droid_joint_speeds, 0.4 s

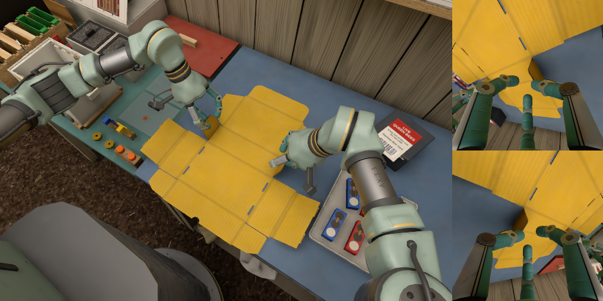R joints 85 35 -93 75 -95 80 100, 584 -149 882, -1 41 -91, -3 91 41, 27, tips 0 -14 142, 22 12 147, -21 12 147. L joints 65 26 -58 80 -132 105 105, 576 85 883, 2 -42 -91, -3 91 -42, 27, tips 0 15 143, 22 -13 147, -22 -12 147. Torso joints 344. Base. Camera 265 -237 1524, 35 31 -88, 58 -81 -5

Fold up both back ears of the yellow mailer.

[-0.03, -0.14, 0.01, 0.02, -0.05, -0.08, 0.18, 0.77, 0.000, -0.020, 0.008, 0.000, 0.000, 0.000, 0.000, 0.000, 0.000, -0.01, -0.17, -0.03, -0.07, -0.07, -0.05, 0.11, 0.77, 0.000, 0.018, 0.008, 0.000, 0.000, 0.000, 0.000, 0.000, 0.000, 0.000, 0.000, 0.000, 0.000]
